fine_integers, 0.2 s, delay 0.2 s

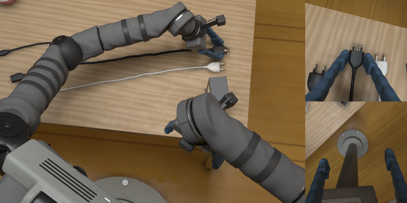R 327 -94 385, 0 0 -100, 6 -100 0, 124. L 689 83 19, 33 -42 -84, -78 -62 0, 33. Camera 104 -200 1556, 20 20 -96, 66 -75 -3
32657,-9406,38478,-31394,-913,14,12400,68883,8311,1916,25234,-12208,7349,3276

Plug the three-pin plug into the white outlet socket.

32675,-9404,38472,-31394,-914,17,12400,65998,8494,7343,25493,-11961,7327,0
